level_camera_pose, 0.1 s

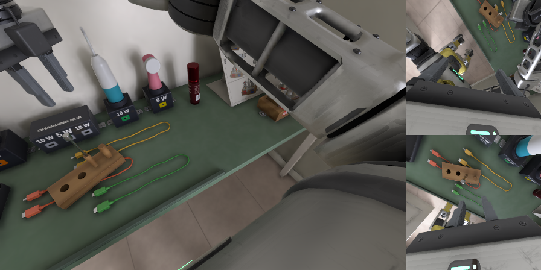R -279 191 264, 1 100 0, 24 0 97, 37. L -172 -66 77, 0 100 0, 28 0 96, 110. Base. Head -30 50. Camera 462, 0 77 64, 100 0 0
R430548316501600500524500597037 L457483269500600500528500596110 B500500500 E500500

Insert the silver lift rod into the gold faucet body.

R422552312500600500524500597037
